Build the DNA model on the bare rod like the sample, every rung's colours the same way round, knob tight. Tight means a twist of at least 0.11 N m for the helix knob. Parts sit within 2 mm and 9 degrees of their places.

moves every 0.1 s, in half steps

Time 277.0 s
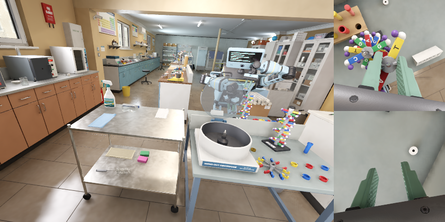C523 R654615540522597513550500413036e600559599 L693569573475592471425500566022e782530580

L502500498
L511496488
L519494477
L525496472
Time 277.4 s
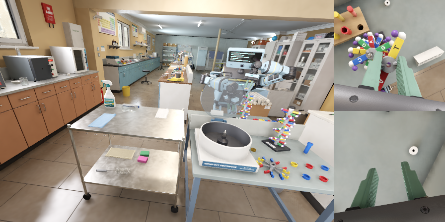C523 R654615540522597513550500413036e600559599 L695569571475592471425500566022e784531580

L524502470498500502500
L519504477
L514502484
L507502493
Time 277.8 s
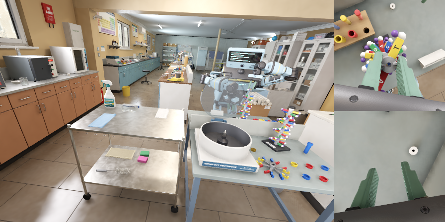C523 R654615540522597513550500413036e600559599 L699569566474592471425500566022e789533579

L502504498
L500508500
L498510500
L500514500
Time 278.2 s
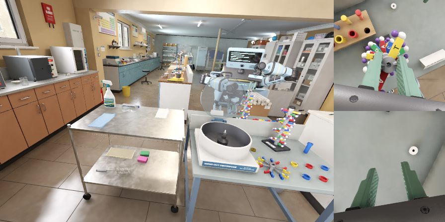C523 R654615540522597513550500413036e600559599 L699571566474592471425500566022e789534579

L500514500
L500508500
L500502500
hold
hold
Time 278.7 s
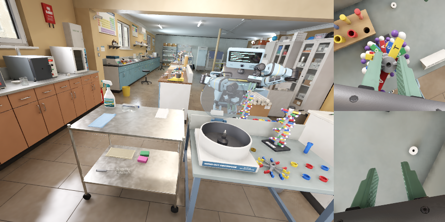C523 R654615540522597513550500413036e600559599 L699573566474592471425500566022e789535579

L500522500
L500542500
L500542500502502498500e501510496
L500530500e502506498
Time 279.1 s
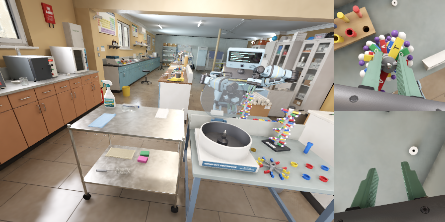C523 R654615540522597513550500413036e600559599 L699578566474592471425500566022e790537578

L500516502500500500500
hold
L500504500
hold
hold
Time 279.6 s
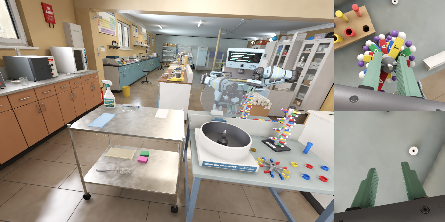C523 R654615540522597513550500413036e600559599 L699581566474592471425500567022e790537578

L500500500500500500500
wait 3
L500500500500500500514
hold
hold
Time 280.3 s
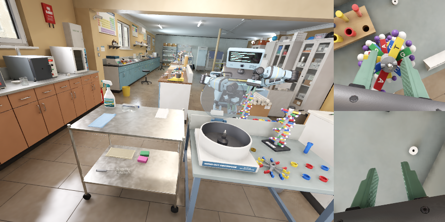C523 R654615540522597513550500413036e600559599 L699581566474592471425500567036e790537578

hold
R503508495498494502500 L502492502
R513526480495482509500 L507470507
R522538471491468511500 L512450511
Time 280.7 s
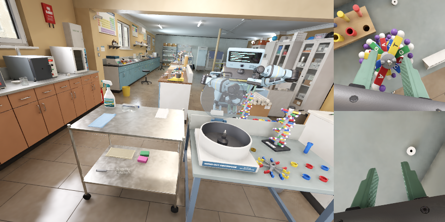C523 R656618538518598512557500418036e602560597 L700577567474592471425500567036e791536578

R521536473491452511500 L520446511502500498500
R511528480491442509500 L531454506504500497500
R510522485491438507500 L552460497507500493500
R512524482489440506500 L575468486511498490500
